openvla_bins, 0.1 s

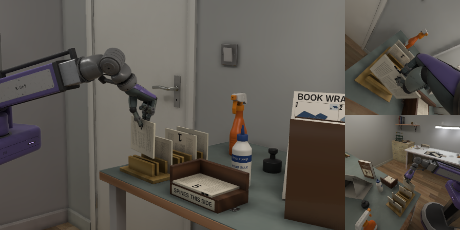R -97 24 1518, 6 99 9, 75 -11 65, 1, tips 17 40 121, 23 57 122, 9 54 123, -8 28 66, -17 30 57. Base. Camera 487, 1 -98 -19

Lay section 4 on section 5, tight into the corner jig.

128 119 126 131 131 130 0 128 128 128 128 128 128 128 128 128 128 128 128 128 128 128 128 128 128
